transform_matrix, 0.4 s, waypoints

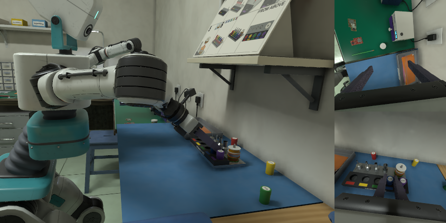R 542 -272 49, 76 -11 -64, -14 -99 0, 24. L 465 222 169, 37 -5 -93, 92 -13 37, 128. Base. Camera 111 -880 326, 37 91 -21, 93 -37 4
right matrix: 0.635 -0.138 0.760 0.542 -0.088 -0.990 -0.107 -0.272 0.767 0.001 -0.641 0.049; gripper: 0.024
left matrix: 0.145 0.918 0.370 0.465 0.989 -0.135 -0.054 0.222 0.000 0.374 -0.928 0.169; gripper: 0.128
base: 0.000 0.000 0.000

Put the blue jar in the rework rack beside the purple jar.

right matrix: 0.636 -0.139 0.759 0.542 -0.088 -0.990 -0.107 -0.272 0.767 0.001 -0.642 0.049; gripper: 0.039
left matrix: 0.145 0.918 0.370 0.465 0.989 -0.134 -0.055 0.221 0.000 0.374 -0.928 0.169
base: 0.000 0.000 -0.001
